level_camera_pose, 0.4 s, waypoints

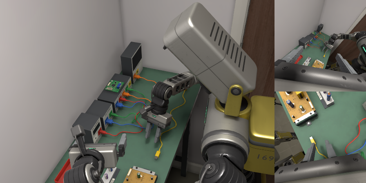R 4 994 848, -23 92 -31, -81 0 59, 33. L -134 671 572, 9 43 90, 100 -8 -6, 110. Base. Camera 1071, -4 66 75, 100 6 0
R501748462477592469419500559033 L466668393509543590600492494110 B500500500

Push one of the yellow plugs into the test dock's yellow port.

R509751457485592465409501541033
